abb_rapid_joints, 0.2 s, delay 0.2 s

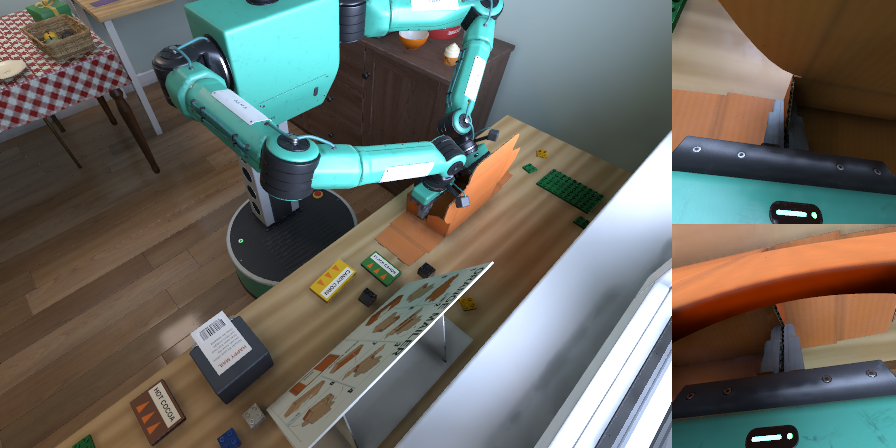R joints 89 1 -106 78 -81 75 -106, 553 107 42, -10 0 -100, 3 -100 0, 2. L joints 88 61 -120 118 20 -53 93, 604 320 25, 71 2 -70, 4 -100 0, 2. Torso joints 533. Base. Camera 921 -489 804, -50 40 -77, 64 77 -2
T_ROB_R: MoveAbsJ [89.4,0.8,-106.5,77.9,-81.5,75.0,-106.3], vmax, fine, tool0;
T_ROB_R: g_MoveTo 2.2;
T_ROB_L: MoveAbsJ [88.1,61.0,-119.8,117.9,19.8,-52.8,93.4], vmax, fine, tool0;
T_ROB_L: g_MoveTo 2.4;
Set_torso [533.0];
Set_base [0.0,0.0,0.0];

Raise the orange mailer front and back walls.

T_ROB_R: MoveAbsJ [89.4,0.7,-106.5,77.8,-81.5,75.0,-106.4], vmax, fine, tool0;
T_ROB_R: g_MoveTo 25.2;
T_ROB_L: MoveAbsJ [87.0,60.9,-119.7,117.6,18.0,-52.6,94.6], vmax, fine, tool0;
T_ROB_L: g_MoveTo 0.0;
Set_torso [532.2];
